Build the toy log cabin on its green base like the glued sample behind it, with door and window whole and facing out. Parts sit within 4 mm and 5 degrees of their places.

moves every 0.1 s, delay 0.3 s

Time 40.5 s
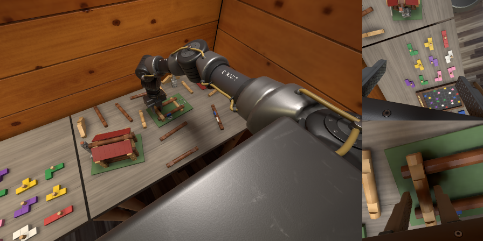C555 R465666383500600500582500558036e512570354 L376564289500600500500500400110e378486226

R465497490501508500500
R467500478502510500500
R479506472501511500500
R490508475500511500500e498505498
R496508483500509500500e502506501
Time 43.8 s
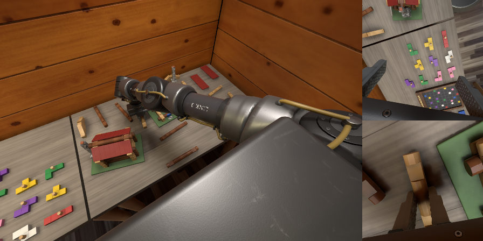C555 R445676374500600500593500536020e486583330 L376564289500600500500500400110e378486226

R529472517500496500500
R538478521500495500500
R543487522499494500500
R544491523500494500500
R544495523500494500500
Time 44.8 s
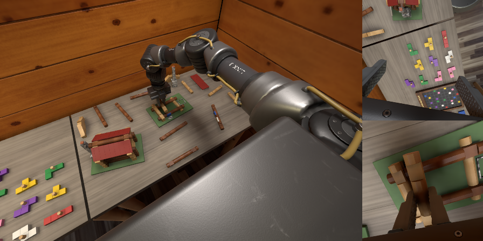C555 R475660391500600501587500549020e520563359 L376563289500600500500500400110e378486226

R521507511500496500500
R511506507500497500500
R505504503
hold
hold
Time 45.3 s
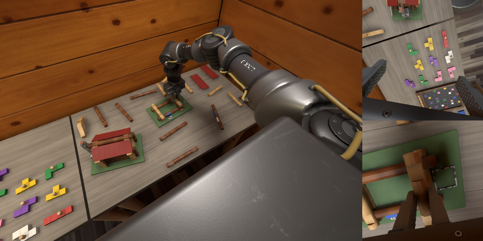C555 R492662400500600500582500557020e531563362 L376563289500600500500500400110e378486226

hold
R500508500
R500516499500501501500
R500515499
R500509500
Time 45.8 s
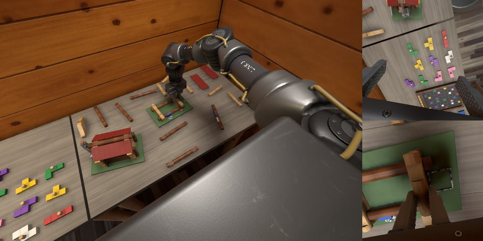C555 R493663401500600500581500558020e531564362 L376563289500600500500500400110e378486226

R499505500
R500504500
R500503500
R500503499
hold
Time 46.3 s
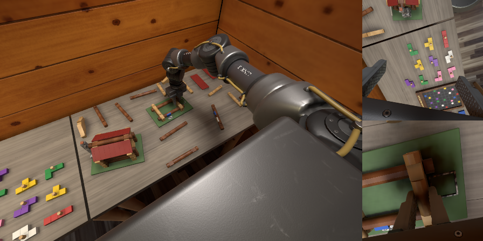C555 R493669401499600500582500557020e530569361 L376563289500600500500500400110e378486226

hold
R500500500500500500516
hold
hold
hold
R500499500
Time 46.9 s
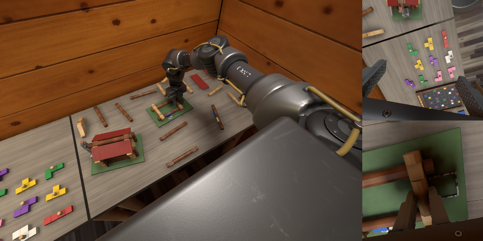C555 R493670401500600500582500557020e529569361 L376563289500600500500500400110e378486226

R500492500
R502484500
R514475501
R528471501
R543475502
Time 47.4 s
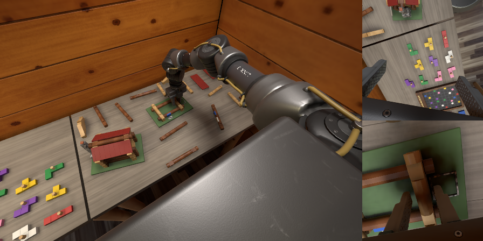C555 R493669401500600500582500557036e530569361 L376563289500600500500500400110e378486226

R552484502500501500500
R557490502e552485502
R555493502e548487498
R555495502499501500500
R555496503
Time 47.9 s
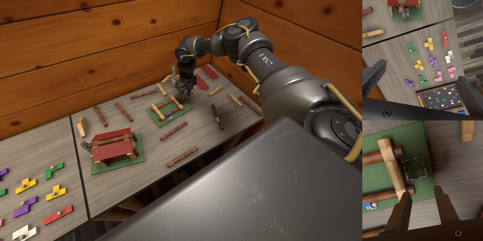C555 R510657402500600501582500557036e550558365 L376563289500600500500500400110e378486226

R556498503500501500500
R558499502500501500500
R557500502500501500500
R556500503500501500500
R556501503500501499500
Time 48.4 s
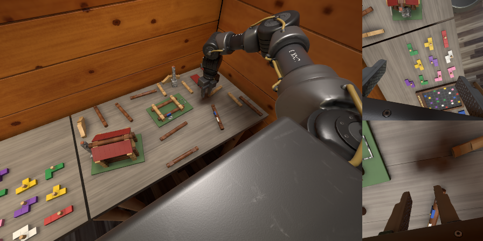C555 R539655403500600501583500556036e575554363 L376564289500600500500500400110e378486226

R555503502500502499500
R556505502
R556506503500501500500
R554508503500501500500
R552510502
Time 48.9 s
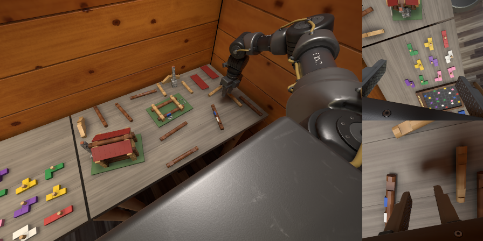C555 R569655404500600500584500554036e593554357 L376564289500600500500500400110e378486226

R544513502e508514493
R535514502500501499500e503517496
R523513501e499514499
R512510501e497508499
R504505500
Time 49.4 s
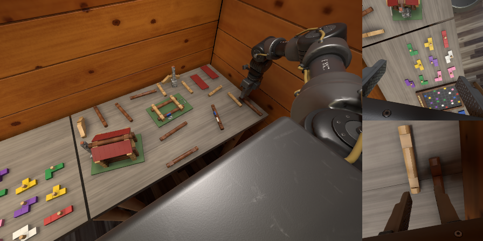C555 R597660406500600500585500553036e601559352 L376563289500600500500500400110e378486226

hold
hold
hold
R500511501
R500522502501500501500
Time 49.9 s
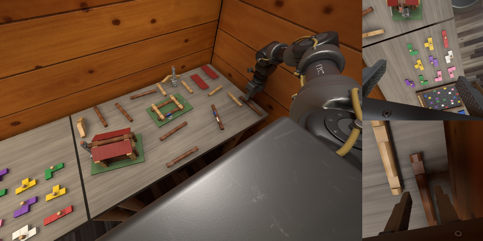C555 R603665406500600500585500552036e600562352 L376563289500600500500500400110e378486226

R500523502
R500518501
R499513500500500500500
R500509499
R500505499
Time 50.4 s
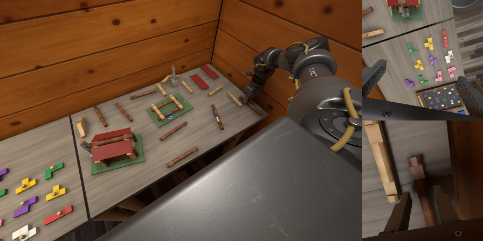C555 R604671406500600501585500552036e597567353 L376563289500600500500500400110e378486226

hold
R500500500
hold
hold
hold
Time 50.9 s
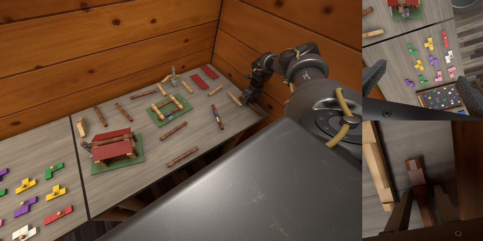C555 R603676406500600501585500552036e595571353 L376563289500600500500500400110e378486226

R500500500500500500477
hold
hold
hold
hold
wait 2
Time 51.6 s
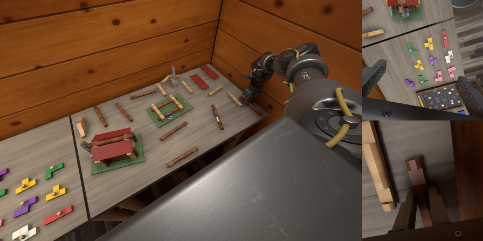C555 R603676406500600501585500552020e595571353 L376563289500600500500500400110e378486226

hold
R500495500
R499488500
R491480500500502500500
R477473500500506500500
R463473499500511500500
R453477499499515500500
R447484499499518500500
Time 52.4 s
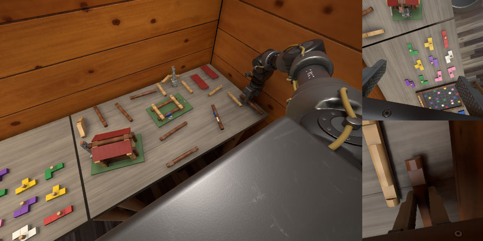C555 R602671406500600501586500551020e597567353 L376563289500600500500500400110e378486226

R445489499499519500500
R445492499500519500500
R445493499500519500500
R445494499500519500500
R446495499500519500500e469500512
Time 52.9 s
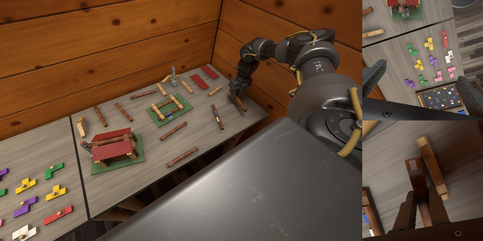C555 R578661406500600500597500525020e595561355 L376563289500600500500500400110e378486226

R446497499500519501500
R444497499500519501500
R445498499499519500500
R446498499499519500500
R445499499500518500500
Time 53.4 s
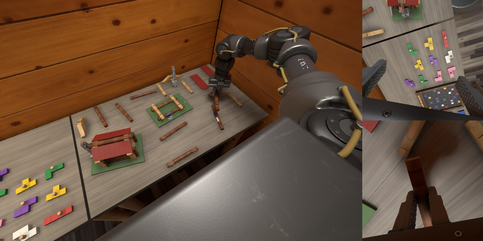C555 R549658406500600501600500491020e580562361 L376564289500600500500500400110e378486226

R445500499500518500500
R445500499500519500500
R445501499500519500500
R445501499501519500500
R446502499501519500500
